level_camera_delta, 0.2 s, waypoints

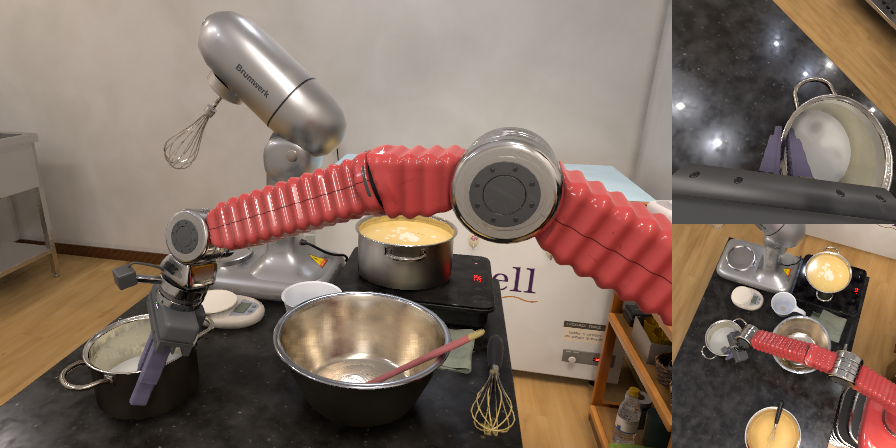R -299 487 624, -42 90 -7, -41 -12 91, 10. Camera 1335, 0 33 94, 100 0 0

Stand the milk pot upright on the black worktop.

R500500500500500500540
